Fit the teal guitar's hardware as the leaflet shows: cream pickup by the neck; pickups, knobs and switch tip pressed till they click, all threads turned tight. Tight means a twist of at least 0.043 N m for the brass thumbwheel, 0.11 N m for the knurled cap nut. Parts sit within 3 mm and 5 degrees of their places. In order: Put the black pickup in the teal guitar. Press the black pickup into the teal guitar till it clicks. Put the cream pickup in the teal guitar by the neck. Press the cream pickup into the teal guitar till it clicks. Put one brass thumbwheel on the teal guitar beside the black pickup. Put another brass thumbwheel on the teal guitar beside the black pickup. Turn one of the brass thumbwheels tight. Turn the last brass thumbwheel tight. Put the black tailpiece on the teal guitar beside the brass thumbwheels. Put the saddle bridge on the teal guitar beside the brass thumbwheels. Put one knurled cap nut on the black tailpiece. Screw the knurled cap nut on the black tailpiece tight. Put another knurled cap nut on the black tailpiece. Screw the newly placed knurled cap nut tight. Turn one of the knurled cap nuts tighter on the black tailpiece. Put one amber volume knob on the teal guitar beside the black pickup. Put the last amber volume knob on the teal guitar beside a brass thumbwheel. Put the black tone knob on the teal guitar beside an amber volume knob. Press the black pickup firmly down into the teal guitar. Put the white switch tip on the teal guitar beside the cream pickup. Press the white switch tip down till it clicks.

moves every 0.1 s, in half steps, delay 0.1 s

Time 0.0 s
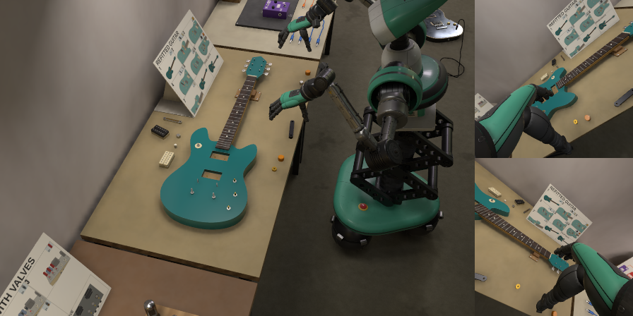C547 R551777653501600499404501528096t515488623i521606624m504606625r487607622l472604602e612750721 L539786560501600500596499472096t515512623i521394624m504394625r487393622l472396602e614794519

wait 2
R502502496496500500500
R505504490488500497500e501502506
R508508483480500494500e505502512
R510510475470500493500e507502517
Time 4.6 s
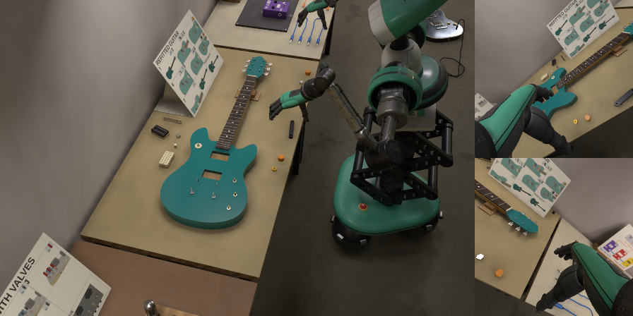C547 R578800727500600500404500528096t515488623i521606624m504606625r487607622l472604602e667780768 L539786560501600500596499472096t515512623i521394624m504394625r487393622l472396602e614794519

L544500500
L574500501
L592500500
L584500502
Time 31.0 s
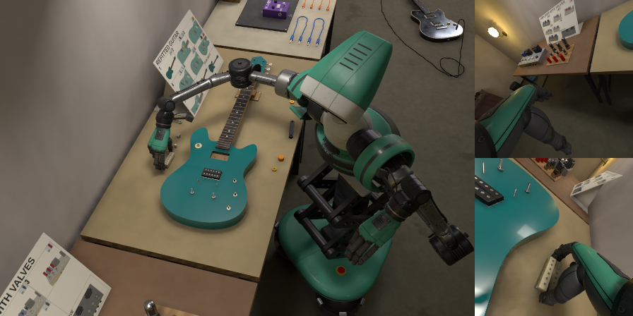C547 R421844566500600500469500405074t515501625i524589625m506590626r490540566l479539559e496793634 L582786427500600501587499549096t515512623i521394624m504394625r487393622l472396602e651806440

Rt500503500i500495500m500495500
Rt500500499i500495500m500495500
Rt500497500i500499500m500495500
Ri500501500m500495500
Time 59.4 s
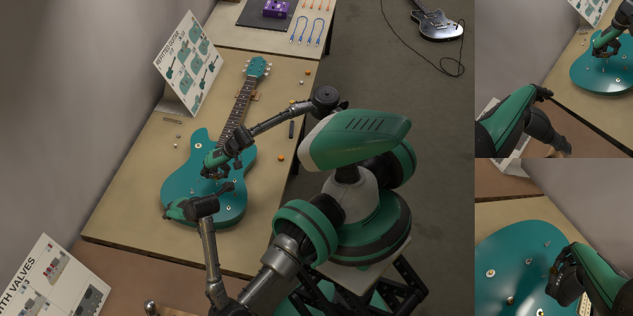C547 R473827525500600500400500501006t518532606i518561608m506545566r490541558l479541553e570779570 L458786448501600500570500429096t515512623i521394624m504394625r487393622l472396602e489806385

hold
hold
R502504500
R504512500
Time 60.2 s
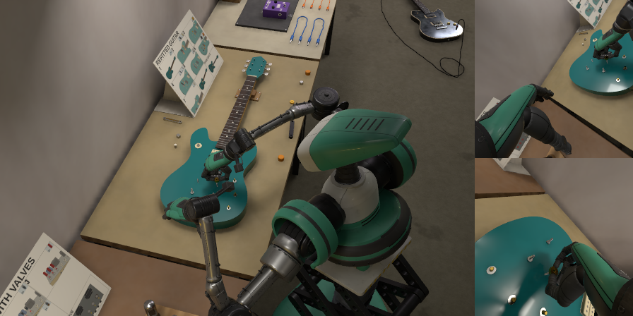C547 R474831525500600500400500501006t518532606i518561608m506545566r490541558l479541553e570781571 L458786448501600500570499429096t515512623i521394624m504394625r487393622l472396602e489806385

R500506500t499501500i501495498r499501500
hold
hold
hold
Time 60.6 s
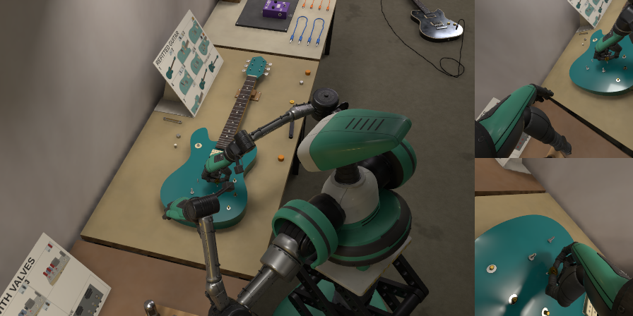C547 R474833525500600500400500501006t517532607i518560608m506545566r490542558l479541553e570782571 L458786448501600500570499429096t515512623i521394624m504394625r487393622l472396602e489806385

hold
hold
hold
R500502500
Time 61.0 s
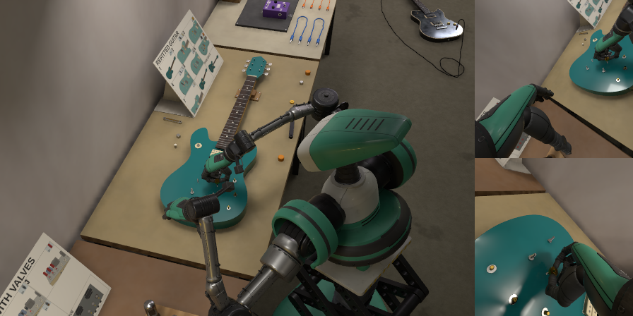C547 R474833525500600500400500501006t517532607i518560608m506545566r490542558l479541553e570782571 L458786448501600500570499429096t515512623i521394624m504394625r487393622l472396602e489806385

R498504500
R498506500
R500504498
R502504498
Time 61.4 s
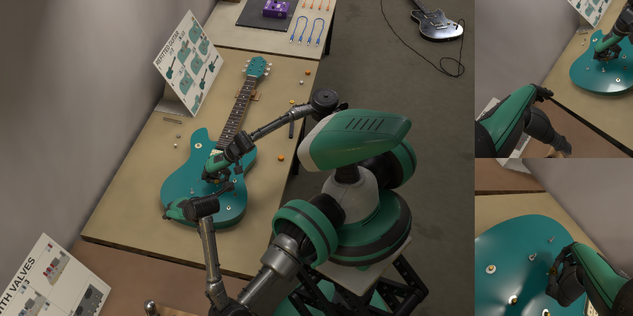C547 R474834525500600500400500501006t517532607i518560608m506545566r490542558l479541553e570783570 L458786448501600500570499429096t515512623i521394624m504394625r487393622l472396602e489806385

R502504500
R500504500
hold
R500502500
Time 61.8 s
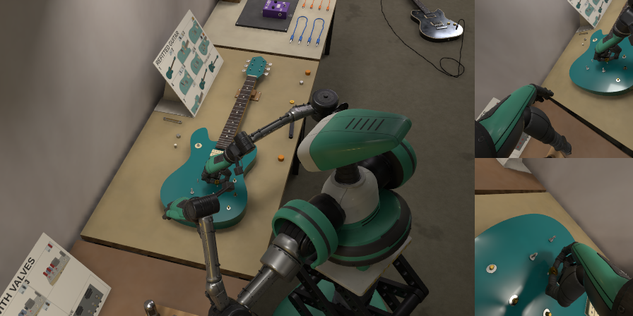C547 R474834525500600500400500501006t517532607i518560608m506545566r490542558l479541553e570783570 L458786448501600500570499429096t515512623i521394624m504394625r487393622l472396602e489806385

hold
hold
hold
hold
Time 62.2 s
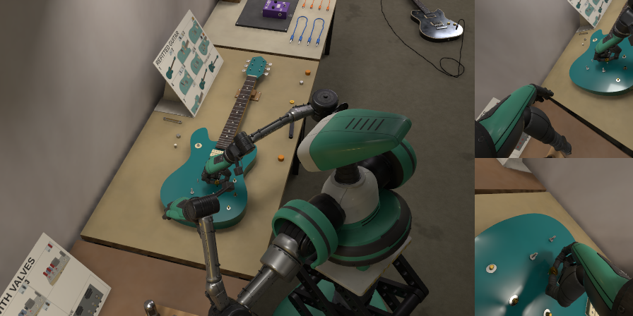C547 R474835525500600500400500501006t517532607i518560608m506545566r490542558l479541553e570783571 L458786448501600500570499429096t515512623i521394624m504394625r487393622l472396602e489806385

R500502500
R500506500
R502510500
R502510500
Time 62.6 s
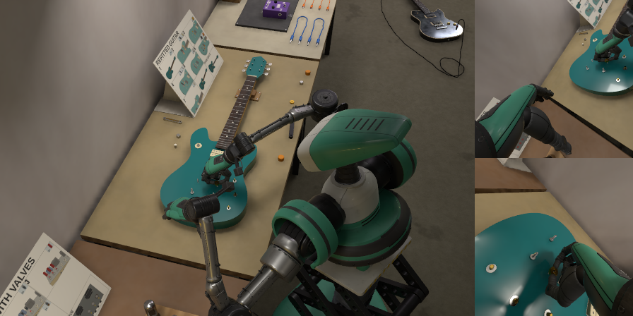C547 R474835525500600500400500501006t517532607i518560608m506545566r490542558l479541553e570783571 L458786448501600500570499429096t515512623i521394624m504394625r487393622l472396602e489806385

R502510500
R500510498
R500510498
R500510500
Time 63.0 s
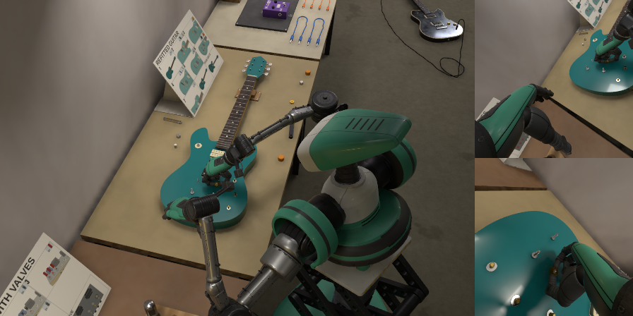C547 R474838525500600500400500501006t517532607i518560608m506545566r490542558l479541553e570785571 L458786448501600500570499429096t515512623i521394624m504394625r487393622l472396602e489806385

R502506500e502496500
hold
hold
hold
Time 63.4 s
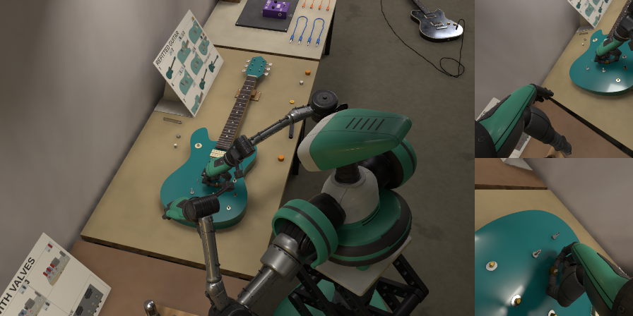C547 R474838525500600500400500501006t517532607i518560608m506545566r490542558l479541553e570784570 L458786448501600500570499429096t515512623i521394624m504394625r487393622l472396602e489806385

hold
Ri500498499
Rt500501500i500500501
Rt500499500i500501500
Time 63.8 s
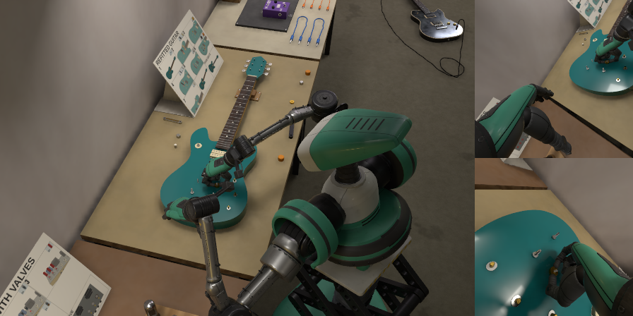C547 R474838525500600500400500501006t517532607i518561608m506545566r490542558l479541553e570784570 L458786448501600500570499429096t515512623i521394624m504394625r487393622l472396602e489806385

Rt500498501i500502500
Rt500497500i500502499
Rt500496500i500503500
R500498500t500494501i499506500m500499503r500500502l500500502
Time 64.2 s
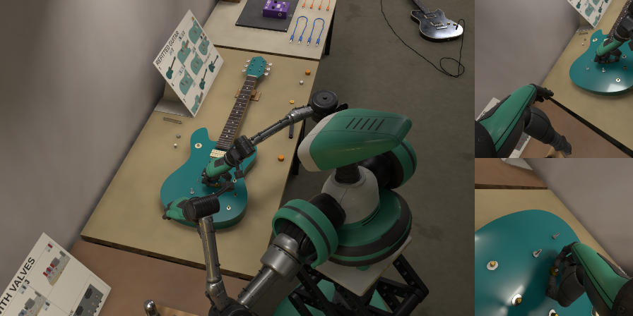C547 R474839525500600500400500501011t517528607i518564608m506545566r490542558l479541553e570784570 L458786448501600500570499429096t515512623i521394624m504394625r487393622l472396602e489806385

Rt500496500m500499505
Rt500498499m500500506r501497504l501498503
Rm500500505r500498504l501498503
R500486500l501499503
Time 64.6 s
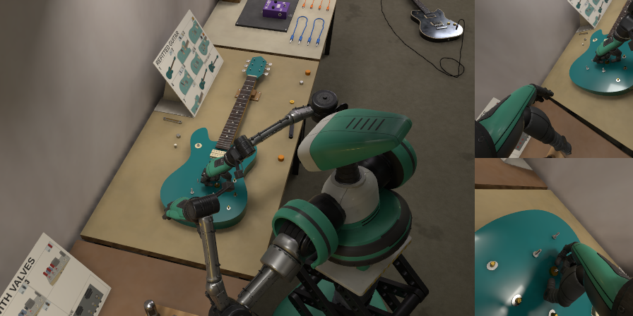C547 R474839525500600500400500501017t517524607i517569608m506544571r490540562l479539556e570784570 L458786448501600500570499429096t515512623i521394624m504394625r487393622l472396602e489806385

R500464500m500500502r500500502l500500502
R502434502r500500502l500500502
R505408509500502500500r500500502
R517402530500506500500e525454512
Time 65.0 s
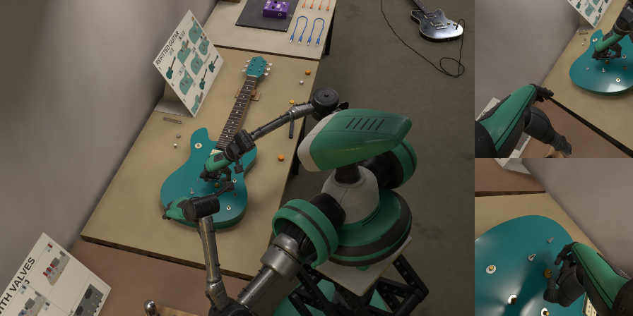C547 R474827526500600500400500501017t517524607i517569608m506544574r490540565l479539559e571780571 L458786448501600500570499429096t515512623i521394624m504394625r487393622l472396602e489806385

R537416560500514500500e546458526
R554444587500520500500i500501500e567474540
R563472604500522500500e580488545
R568492613500524500500
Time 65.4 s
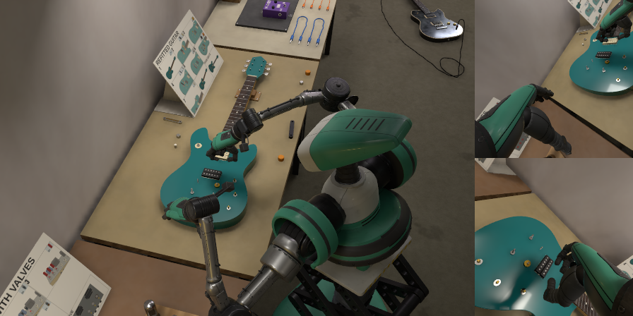C547 R483815541499600500401499513018t517524607i517570608m506544574r490540566l479539559e583774578 L458786448501600500570499429096t515512623i521394624m504394625r487393622l472396602e489806385

R568500613500524498500
R568500611500524498500
R568500611500524498500e586508526
R568500613500526498500e585504520
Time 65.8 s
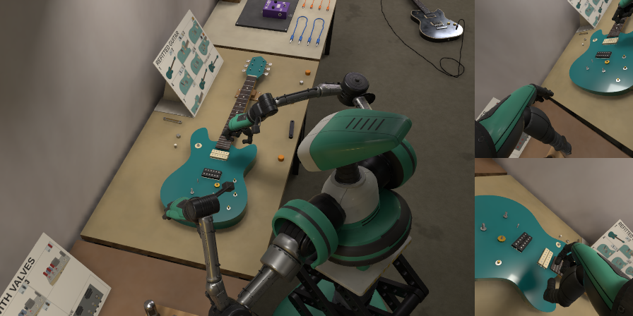C547 R497815563499600500404499529018t517524607i517570608m506544574r490540566l479539559e601776584 L458786448501600500570500429096t515512623i521394624m504394625r487393622l472396602e489806385

R568500611500526498500e581502513
R568500611500524498500
R568500611500524500500
R570500611500524500500
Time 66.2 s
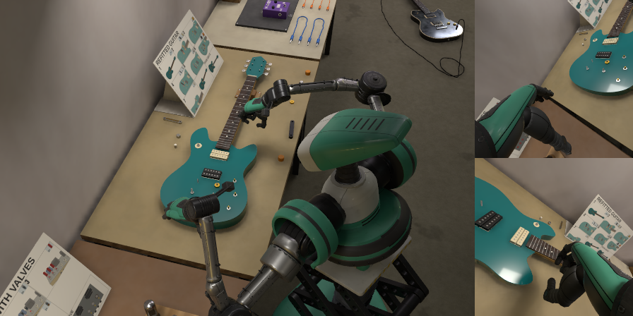C547 R511815586500600500411500545018t517524607i517570608m506544574r490540566l479539559e617777587 L458786448501600500570500429096t515512623i521394624m504394625r487393622l472396602e489806385

R568500611500526500500
R568498611500526498500e557502495
R568500611500524498500
R568498611502524500500
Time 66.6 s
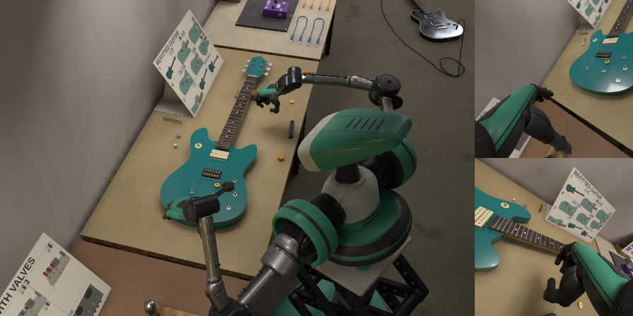C547 R523815605500600500419500559018t517524607i517570608m506544574r490540566l479539559e626779586 L458786448501600500570499429096t515512623i521394624m504394625r487393622l472396602e489806385

R568502611500524500500
R568500611500526500500
R568500611500526498500
R569502609502524498500e514500497
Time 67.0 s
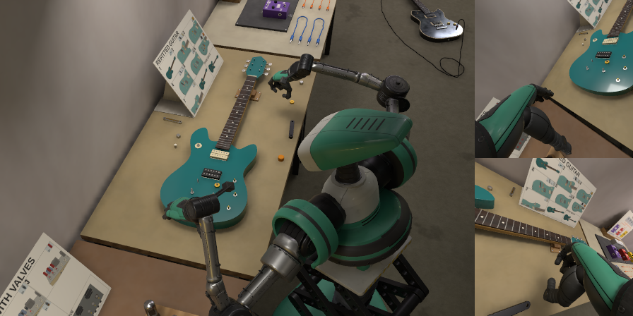C547 R539815630500600499432500573018t517524607i517570608m506544574r490540566l479539559e634781585 L458786448501600500570499429096t515512623i521394624m504394625r487393622l472396602e489806385

R569506609502524498500e510498497
R562528598502522500500
R549562579502518500500
R533592553502512500500
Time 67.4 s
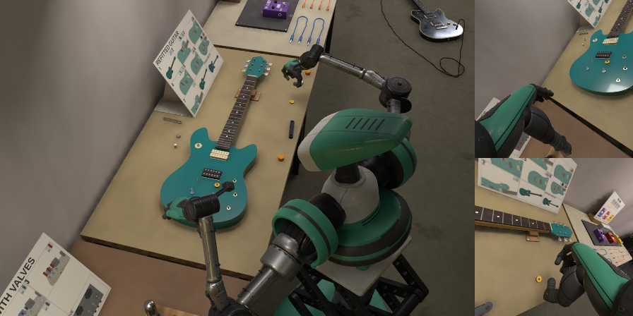C547 R550818648500600500442500582018t517524607i517570608m506544574r490540566l479539559e635781585 L458786448501600500570500429096t515512623i521394624m504394625r487393622l472396602e489806385

R516598526
R505582507
R500558498
R500534498
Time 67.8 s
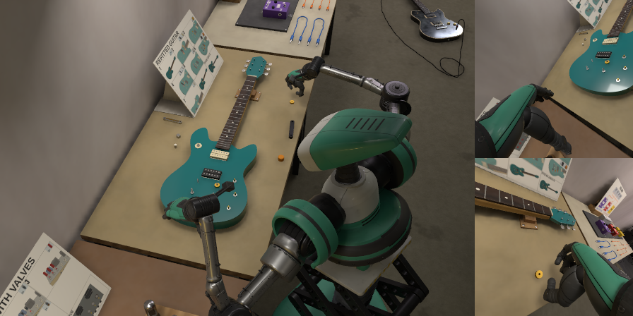C547 R553837653500600500446500584018t517524607i517570608m506544574r490540566l479539559e636787585 L458786448501600500570499429096t515512623i521394624m504394625r487393622l472396602e489806385

R500518498
R500508500
hold
hold
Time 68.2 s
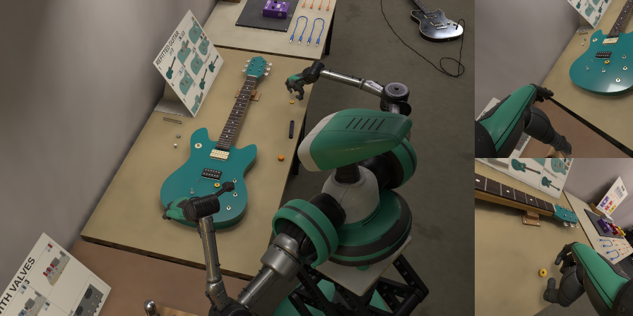C547 R553840653500600500446500584018t517524607i517570608m506544574r490540566l479539559e636788585 L458786448501600500570500429096t515512623i521394624m504394625r487393622l472396602e489806385

hold
R496506500
R492514499
R490528497e490500503
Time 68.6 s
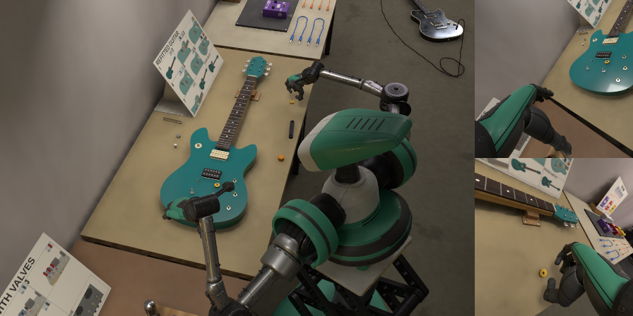C547 R552841653500600500446500584018t517524607i517570608m506544574r490540566l479539559e636789585 L458786448501600500570500429096t515512623i521394624m504394625r487393622l472396602e489806385

R492536497
R494538497
R498534500
R500526500
